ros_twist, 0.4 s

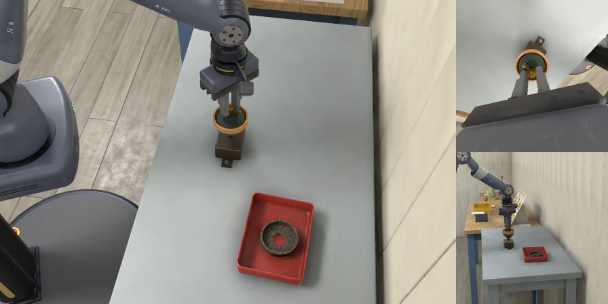R 512 -81 139, 0 0 -100, -93 -37 0, 19. Camera 339 -721 904, 15 56 -81, 96 -27 -1

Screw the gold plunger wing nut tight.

twist: {linear: {x: 0.000, y: 0.000, z: 0.002}, angular: {x: 0.02, y: 0.00, z: -1.68}}
gripper: {position: 0.000}
